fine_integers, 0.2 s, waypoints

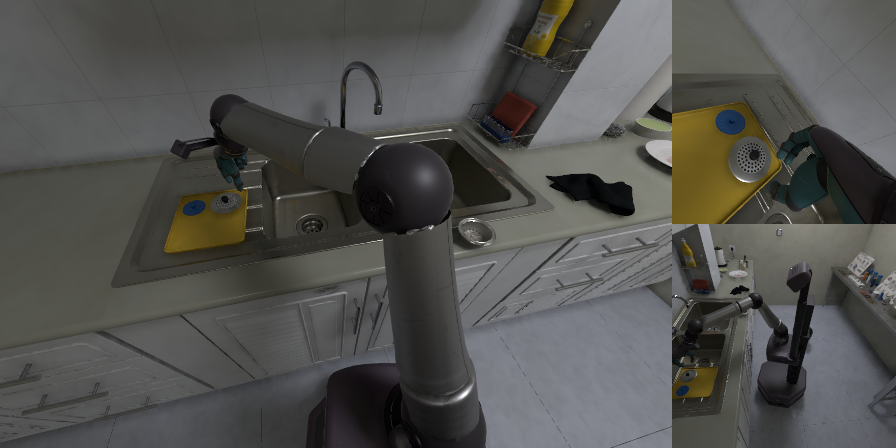R 531 440 919, 0 -1 -100, 76 65 -1, 32, tips 15 24 124, 24 70 125, 6 70 125, -10 40 66, -21 39 59. Base. Head 2 48. Camera 21 158 1334, 67 2 -74, 4 -100 0
53088,44013,91916,13151,28516,-133,3156,1499,2355,12427,2393,7005,12495,650,7018,12522,-978,4002,6584,-2115,3898,5938,0,0,0,357,8388

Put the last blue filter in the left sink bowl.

51839,50973,91916,10816,29522,-39,3204,1515,2361,12429,2390,7009,12492,549,7147,12518,-987,4111,6456,-2148,3966,5862,6,-7,-8,282,8388
